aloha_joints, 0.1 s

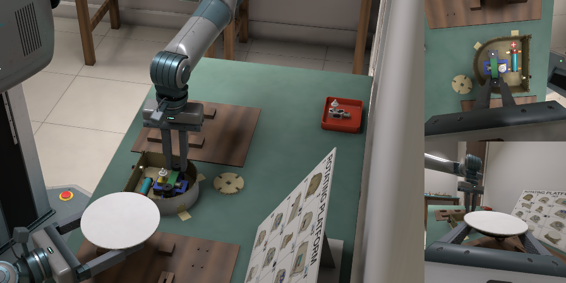R joints 56 59 -75 90 -1 43 -112, 657 -204 97, 31 95 0, 95 -31 0, 114. L joints 94 22 -97 100 -88 84 -165, 589 47 53, 0 0 -100, -88 -47 0, 23. Torso joints 617. Base. Camera 1410 -852 1093, -48 61 -63, 79 61 -2
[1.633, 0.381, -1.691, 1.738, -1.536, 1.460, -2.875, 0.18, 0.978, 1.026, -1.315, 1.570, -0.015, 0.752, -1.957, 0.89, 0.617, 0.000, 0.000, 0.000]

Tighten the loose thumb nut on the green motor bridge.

[1.632, 0.380, -1.692, 1.740, -1.540, 1.460, -2.900, 0.00, 0.979, 1.024, -1.315, 1.567, -0.016, 0.754, -1.956, 0.87, 0.617, 0.000, 0.000, 0.000]
